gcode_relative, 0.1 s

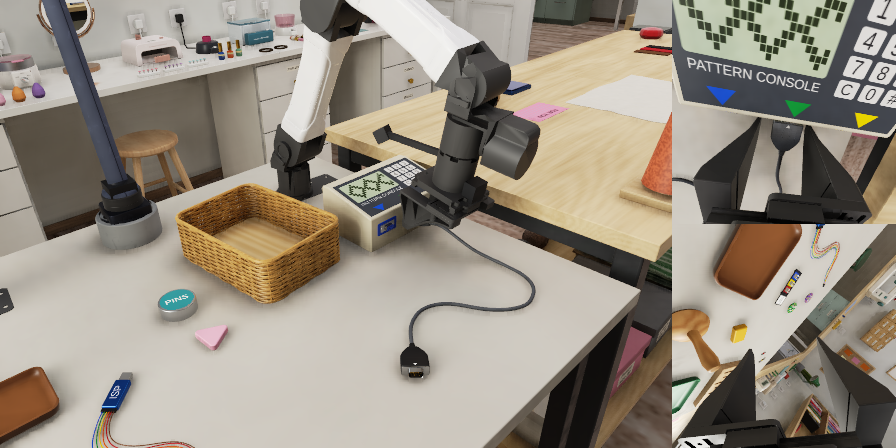R 291 -324 126, 78 16 -61, 28 78 56, 75. L 332 358 38, -19 -1 -98, -5 100 0, 52. Camera 844 -187 448, -70 52 -49, 61 79 -4

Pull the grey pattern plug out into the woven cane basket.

T2 G91 G1 X0.0 Y2.4 Z0.0 A0.6 B0.0 C0.0 S21.2
